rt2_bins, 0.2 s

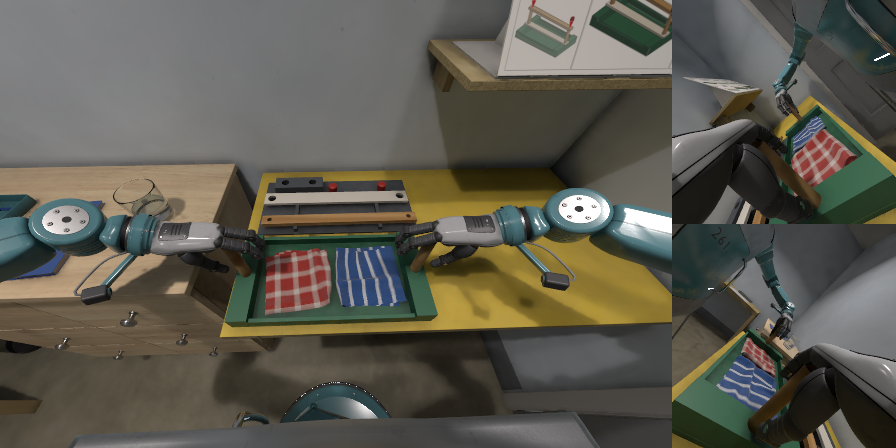R 398 -174 95, 8 42 -90, 16 89 43, 68, tips 15 5 125, 22 88 125, 4 89 125. L 400 175 95, 8 -42 -90, -15 89 -43, 69, tips 15 -5 124, 21 -88 125, 4 -88 125. Base. Head -2 52. Camera 182 -3 478, 62 -2 -79, -4 -100 0

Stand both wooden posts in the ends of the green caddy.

0 128 128 120 128 128 128 75 128 128 128 127 129 128 128 128 128 128 128 120 128 128 128 72 128 128 128 128 128 128 128 128 128 128 128 128 128 128
